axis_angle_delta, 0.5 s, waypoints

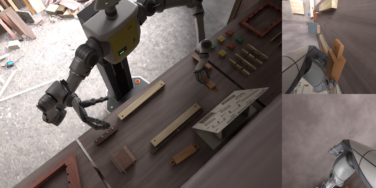R 435 -413 572, 66 73 -19, 73 -68 -4, 104, tips 9 -10 133, 25 112 135, 7 113 135, -11 113 131. L 571 271 82, 75 -14 -65, 18 98 0, 41, tips 14 -22 134, 26 -79 135, 6 -80 135, -11 -74 131. Base. Camera 825 -525 1388, -36 29 -89, 74 67 -8

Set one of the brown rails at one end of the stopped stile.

right position: 0.0 -0.1 0.0
left position: -7.3 -15.9 -1.2; rotation: -0.38 -0.15 0.91 0.9; gripper: 2.6; thumb: 0.2 -3.2 -1.0; index: -0.2 2.1 -0.6; middle: -0.1 1.2 -0.3
base: 0.0 0.0 0.0
